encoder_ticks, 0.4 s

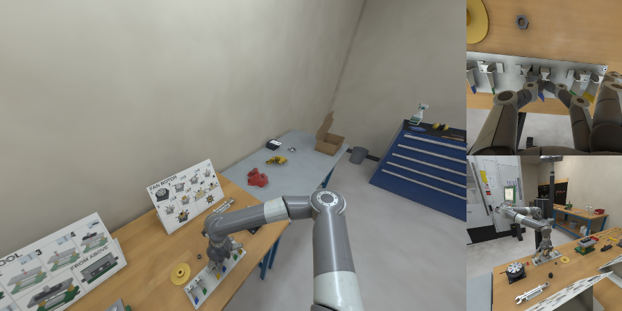R joints 15 79 76 123 117 -86 -19, 372 309 46, 0 0 -100, 86 -50 0, 0, tips 0 -11 175, 30 116 165, 0 9 177, -30 120 161. Torso joints 848. Base. Camera 28 175 878, 82 17 -54, 20 -98 0
2221,2941,2914,3448,3382,1074,1834,0,0,-11,175,30,116,165,0,9,177,-30,120,161,848,0,0,2048

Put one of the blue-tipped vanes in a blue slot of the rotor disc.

2283,2889,2971,3434,3473,1045,1832,0,0,4,168,30,108,169,0,-16,165,-30,107,170,848,0,0,2048
